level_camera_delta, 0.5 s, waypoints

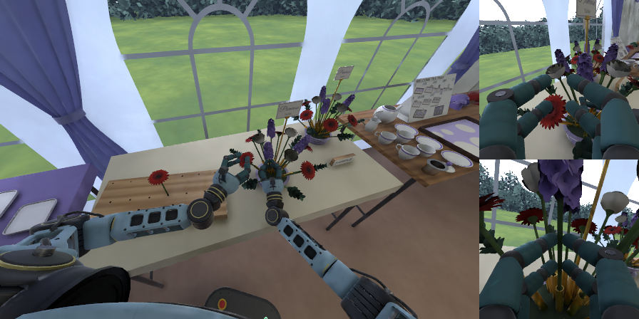R 131 518 465, -2 -20 98, 98 -21 -2, 3, tips 19 -9 132, 19 11 132, -19 11 132, -19 -10 131. L 8 407 382, 51 -5 86, 86 12 -50, 16, tips 19 16 131, 19 -16 131, -19 -16 131, -19 16 132. Base. Camera 683, 0 72 69, 100 0 0

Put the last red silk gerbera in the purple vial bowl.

R503490358488504517514t500493499i500505499m500506499r500493500 L500500500t500500500i500500500m500500500r500500500 B500500500
